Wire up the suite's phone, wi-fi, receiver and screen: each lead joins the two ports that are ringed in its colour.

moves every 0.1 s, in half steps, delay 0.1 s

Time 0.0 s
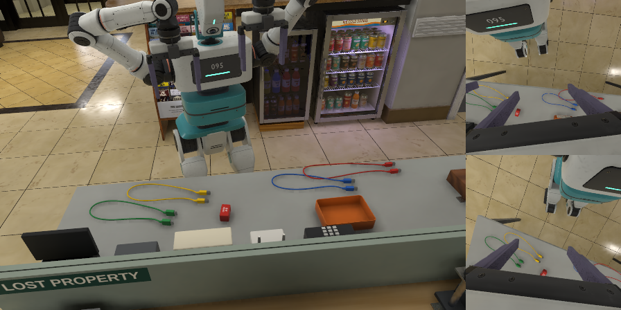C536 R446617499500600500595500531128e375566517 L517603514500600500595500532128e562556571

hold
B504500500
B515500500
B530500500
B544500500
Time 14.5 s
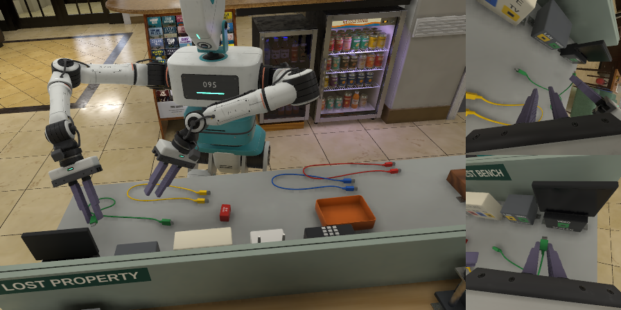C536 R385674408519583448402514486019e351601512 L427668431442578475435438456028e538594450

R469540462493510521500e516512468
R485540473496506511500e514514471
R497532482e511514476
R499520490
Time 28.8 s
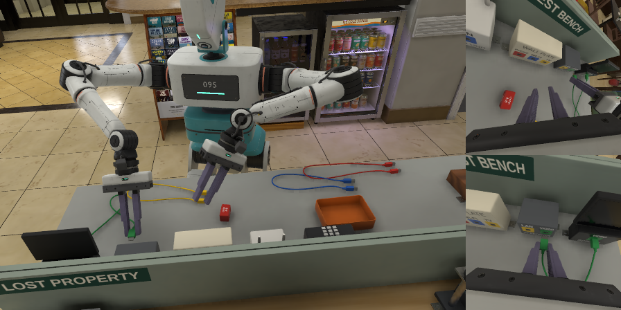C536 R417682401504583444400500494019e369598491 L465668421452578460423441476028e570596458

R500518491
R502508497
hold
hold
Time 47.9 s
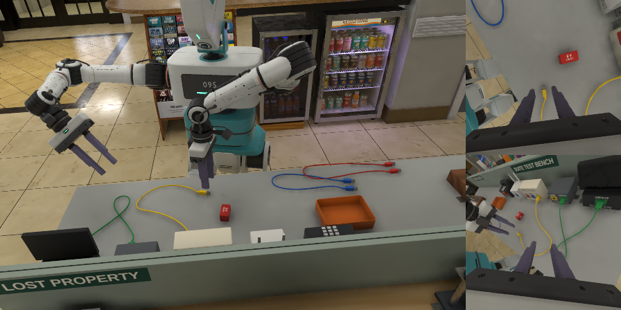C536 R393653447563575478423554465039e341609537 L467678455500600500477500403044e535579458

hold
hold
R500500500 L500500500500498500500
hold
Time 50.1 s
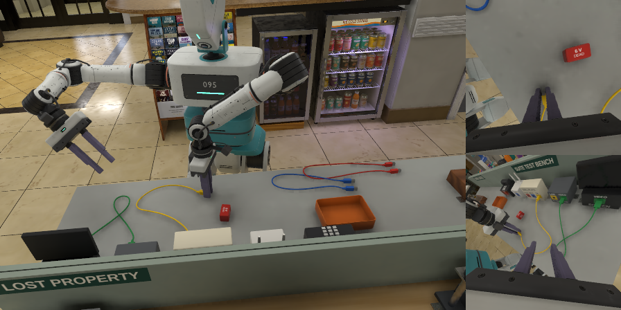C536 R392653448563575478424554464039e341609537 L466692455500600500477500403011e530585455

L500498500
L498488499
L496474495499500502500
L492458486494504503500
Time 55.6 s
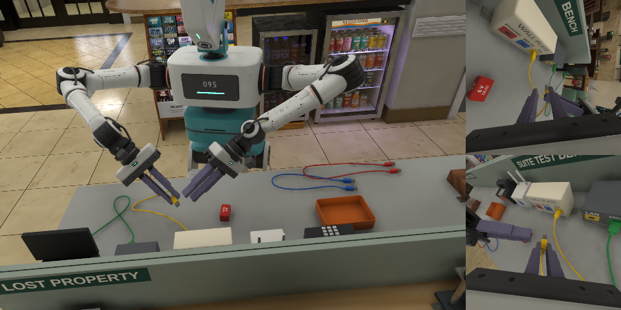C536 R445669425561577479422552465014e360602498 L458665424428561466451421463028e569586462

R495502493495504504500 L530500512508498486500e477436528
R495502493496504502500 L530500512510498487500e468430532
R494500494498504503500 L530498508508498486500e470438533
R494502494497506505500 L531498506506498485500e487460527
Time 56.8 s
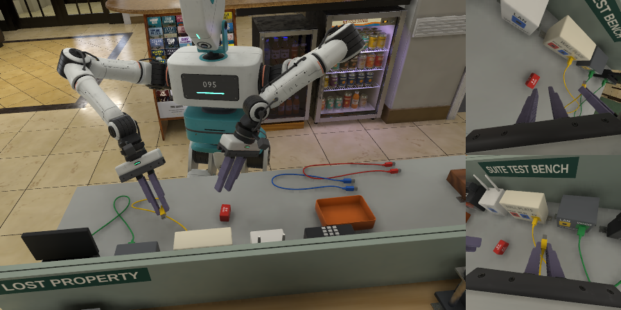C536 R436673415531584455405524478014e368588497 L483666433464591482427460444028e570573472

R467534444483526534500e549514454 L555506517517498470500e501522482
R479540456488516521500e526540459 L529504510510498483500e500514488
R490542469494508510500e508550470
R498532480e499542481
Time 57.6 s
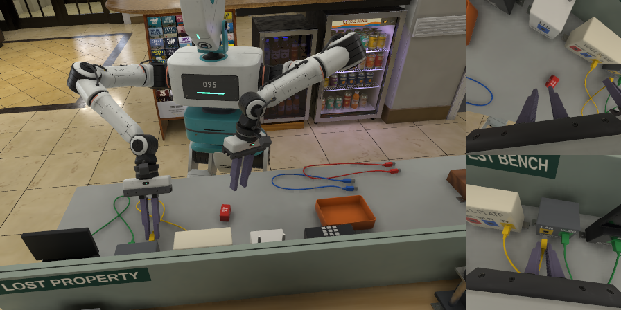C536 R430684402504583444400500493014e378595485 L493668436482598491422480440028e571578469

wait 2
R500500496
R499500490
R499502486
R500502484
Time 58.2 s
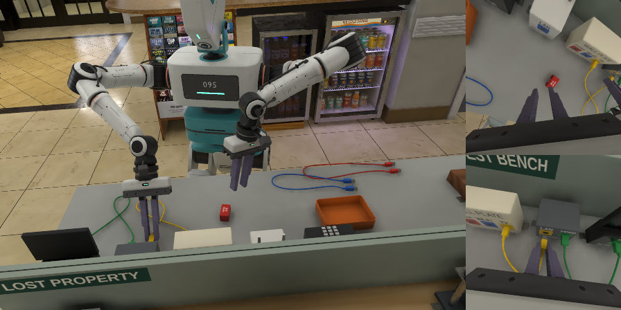C536 R430684400504583444400500493014e378595485 L493668436482598491422480440028e571578469

R500500479499500502500
R502498476
R502500471
R503500467497500498500
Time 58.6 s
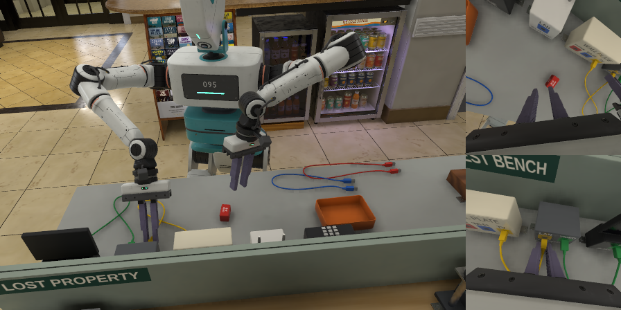C536 R430684397503583444400499493014e380597483 L493668436482598491422480440028e571578469

R502500464
R502500464496500500500
hold
R504500465 L501504494
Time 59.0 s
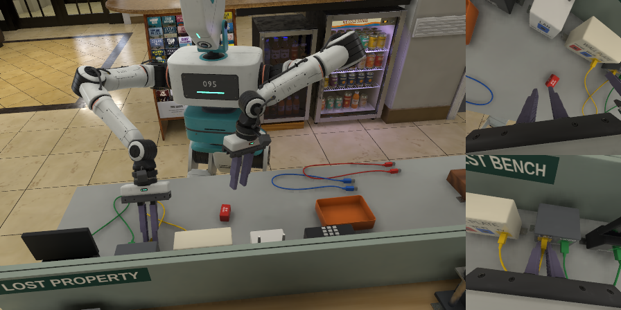C536 R430684396503583445400500494014e381598482 L493667437482598491422480440028e571578469

R503500474
R502500485496498500500
R501500494
R501500503
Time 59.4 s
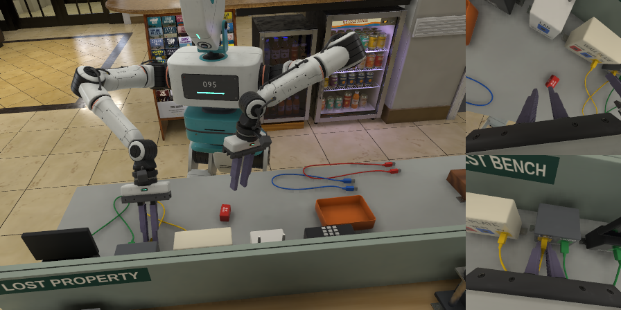C536 R430684396503583445400500494014e381598482 L493668436482598491422480440028e571578469

R500500504498498499500
hold
hold
R501500505500500500514
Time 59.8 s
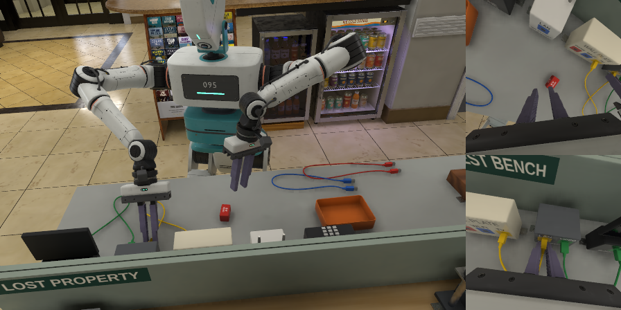C536 R430685396504583444400500493014e380597483 L493668435482598491422480440028e571578469

hold
hold
hold
hold
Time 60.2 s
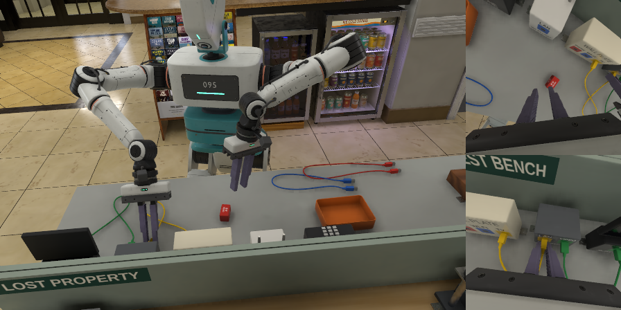C536 R430685396504582444400500493020e380597483 L493668436482598491422480440028e571578469

hold
L500500500500500500512
R500494504e501490503 L500492500
R499488513e498484508 L499482502501500498500e501504498
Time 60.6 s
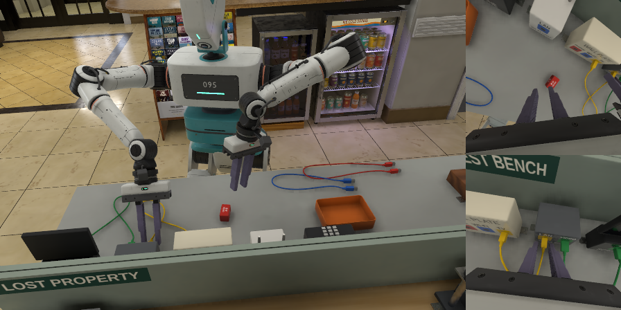C536 R430685397504583444400500493028e380597483 L493668436482598491422480440028e571578469

R499476527 L500468500503500495500e500506496
R499466538502500501512 L500458500504500493500e494498499
R506456554506500501500 L500450500504500493500
R511450569509500500500 L500452500501500494500
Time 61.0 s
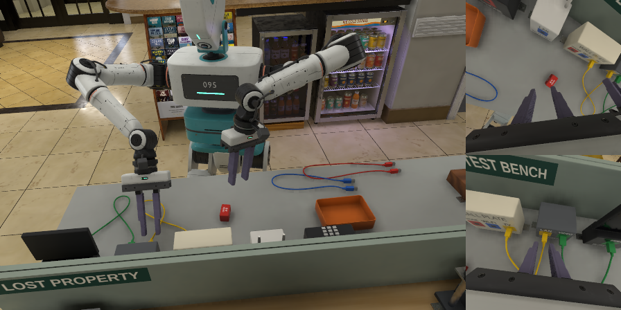C536 R430679403503583444400500493028e378592486 L493660436486599493422485440040e571578468

R516444581513500501500 L500464500501500494500
R519440587518500501500e494450535 L499476502
R522438591518500501500
R524440592518500501500
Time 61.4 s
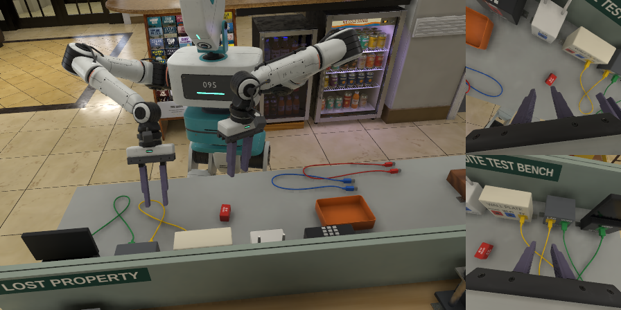C536 R434664423503589454400500493040e374580496 L493653436489599494421488440040e568575469

R522446586518500501500 L500500500
R518452573515500502500
R513466554512500502500
R509478533509500500500
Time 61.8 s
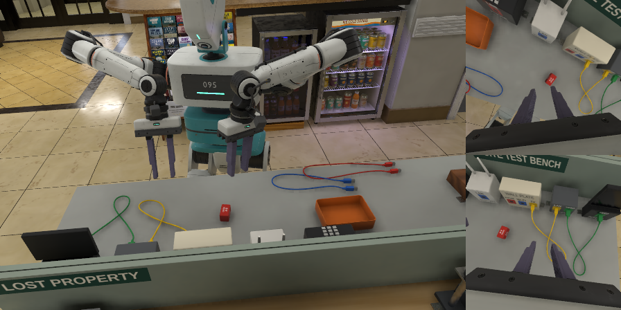C536 R438654439502593463400500493040e374574502 L493653436489599494421488440040e568575469

R504490516
R501498505
hold
hold
hold
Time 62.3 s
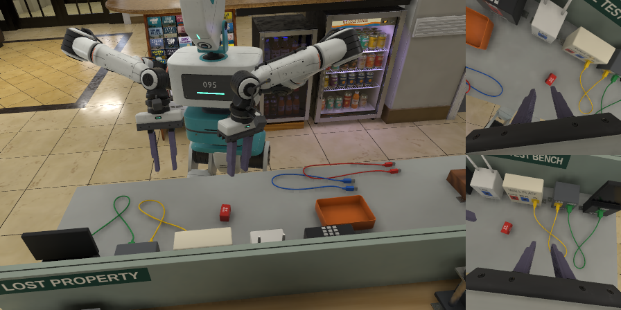C536 R439653441502594465400500493040e374574502 L493653436489599494421488440040e568575469

B500500501
B500500507
B500500517
B500500529
R503500499 B500500541
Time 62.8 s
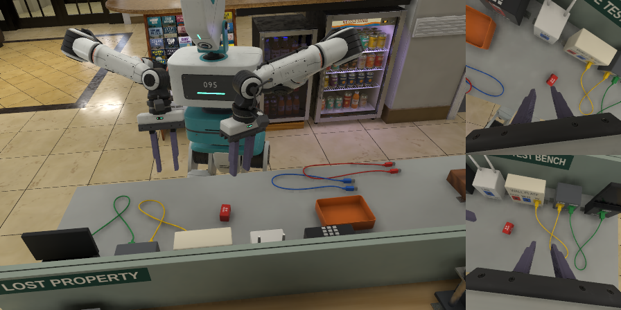C536 R442653440504594465401500490040e376574497 L497653436489599494423488437040e572575474

B500500552
L503500499 B500500561
B500500568
L502500501 B500500573
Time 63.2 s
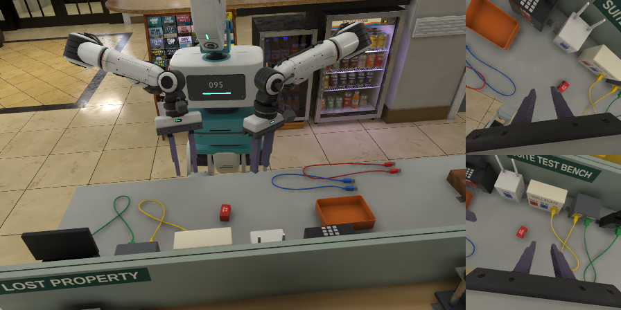C536 R461653435509594466404500474040e387574480 L515653441490599492435488425040e584575492

B500500576
R502500501 B500500576
B500500575
B500500572
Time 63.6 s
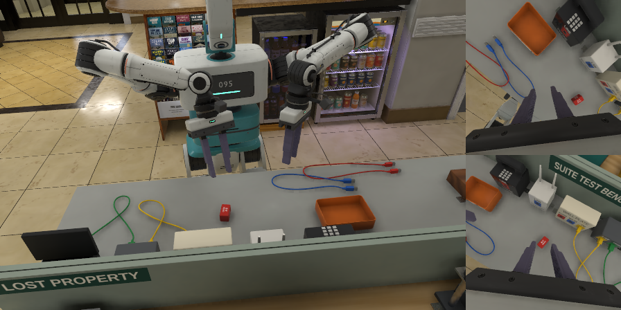C536 R484653434516594469411500455040e401574465 L536653450492599490451487414040e592575511

B500500567
B500500559
B500500550
R498500499 B500500540
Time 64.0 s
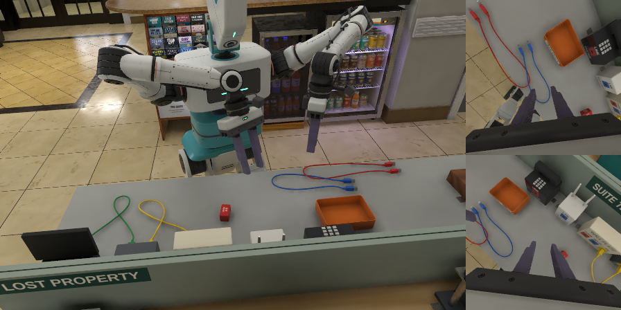C536 R507653438522594472422500438040e419574451 L555653464494599489469487406040e597575535

L498500499 B500500529
B500500517
R497500498 L497500498
hold
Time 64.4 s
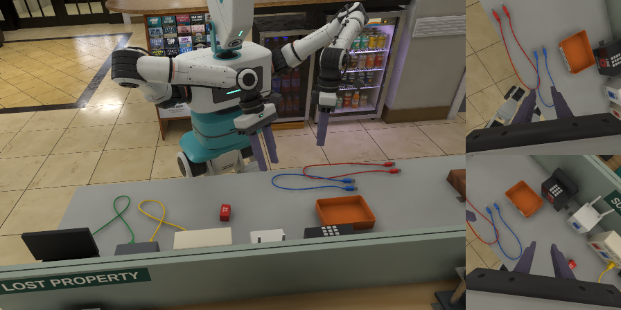C536 R517653441524594474428500431040e429574445 L562653471495599488478487403040e598575546

hold
hold
L502500501502500501500
hold
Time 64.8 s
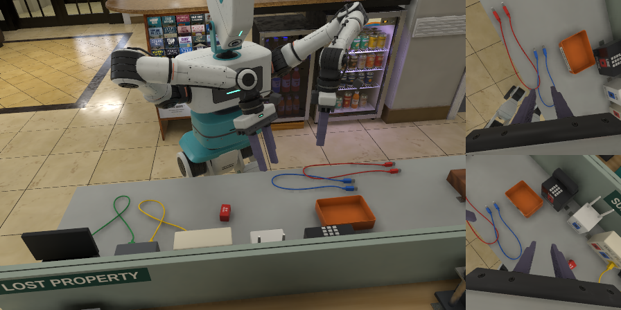C536 R517653440525594474428500431040e428574445 L562653471495599488478488403040e598575546

hold
R502500501506500494500 L511510497501498498504
R504500500512500484500 L525520496503496499500
R507502499522502469500 L544538491505494499500
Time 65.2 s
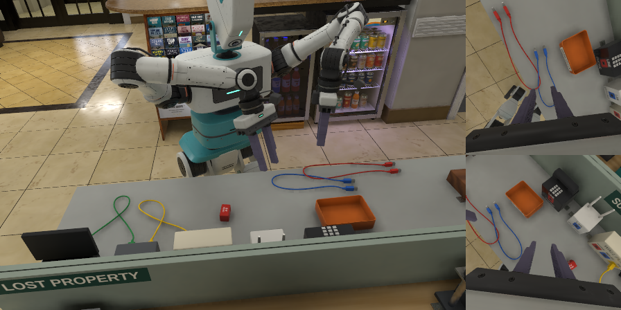C536 R517653441526593476428502431040e427575445 L563653471495599489479489403040e598575545

R511502501533504459500 L563552487506492497500
R515500502540504449500 L575564485509490496500e522546482
R517500503542504446500 L582570485509488496500
R515500502538504450500 L578566485509488496500
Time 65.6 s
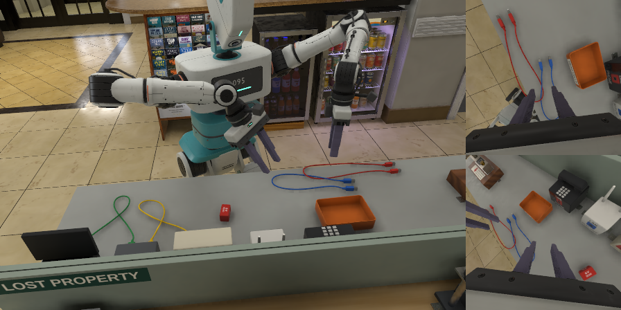C536 R520653441557582498434544439040e405594440 L577666468498600495486495401044e602585541

R513500501531506458500 L565554487506490497500e515546481
R512498500521504471500 L547540490504492498500e512538486
R509500500512502484500 L536530493
L522516494
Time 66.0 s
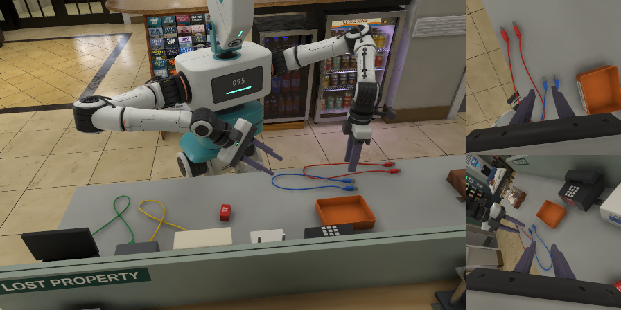C536 R522653441576564510447570452040e397604441 L589676466499600500492500400044e605592538

R502500501503500499500 L513508498
L504504500501500498500
R500500500500500500500
hold
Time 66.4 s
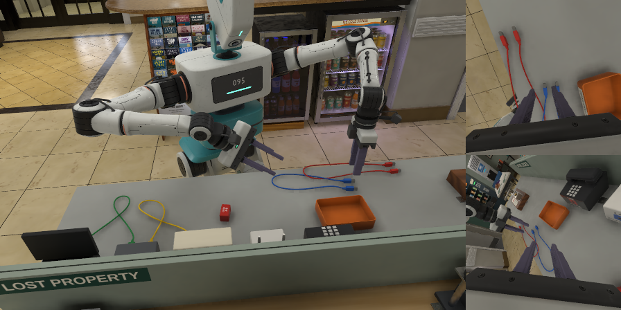C536 R523653441578562512449573454040e396606440 L593679465500600500493500400044e605594537

hold
hold
L499512497500500500488
L499524497
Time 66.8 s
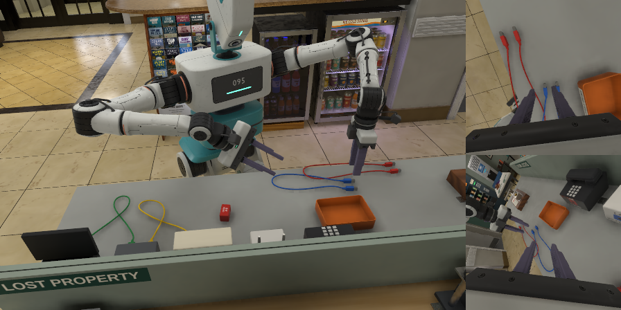C536 R523653441578562512449573454040e396606441 L592680465500600500493500400044e605594537

L499540497
L500548496500502500500
L502544497
L501536498
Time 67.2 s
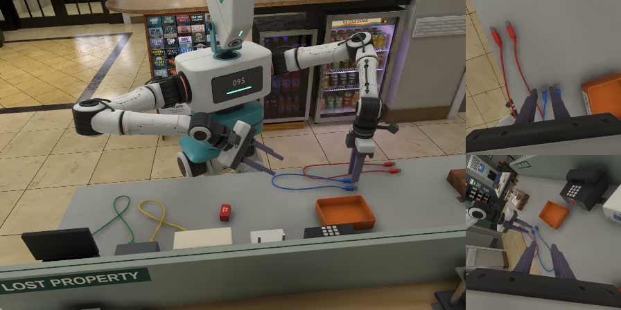C536 R523653441578562512449573454040e396606441 L593688464500600501492501400032e605597535

L500524500e506520501
L499514502e507518504
L500506500
hold
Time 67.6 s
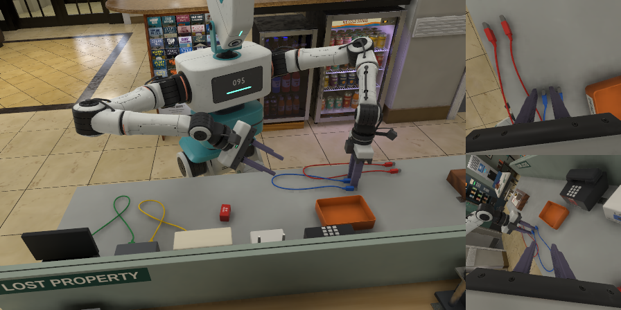C536 R523653441578562512449573454040e396605441 L593692464500600501492501400032e606601534

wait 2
L499500502500500500468
hold
L500500500
hold
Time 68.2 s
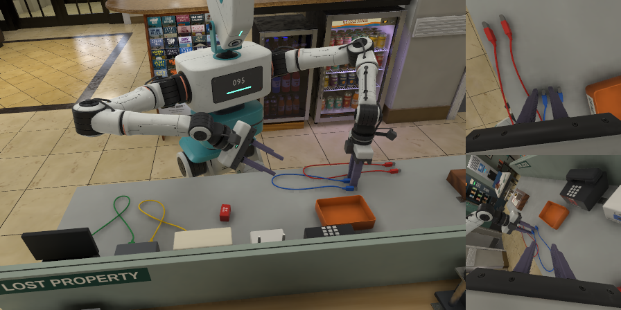C536 R523653441578562512449573454040e396605441 L592692464500600501492501400017e606602534

hold
hold
L500494500
L498482499
L492464493495502501500
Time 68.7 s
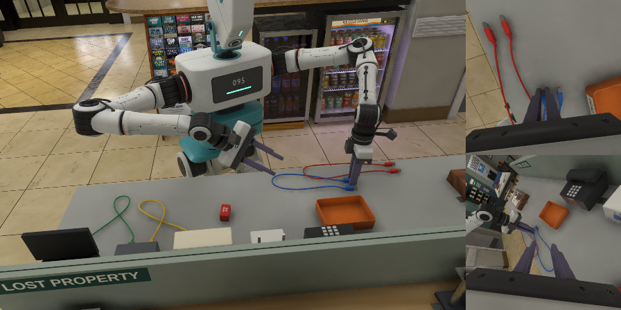C536 R523653441578562512449573454040e396605441 L593692464500600501492501400011e606601534

L484448484489508503500
R508502502 L470442471480516507500
R522504501 L454448455467528513500
R546508503 L442456444453538522500e520514546
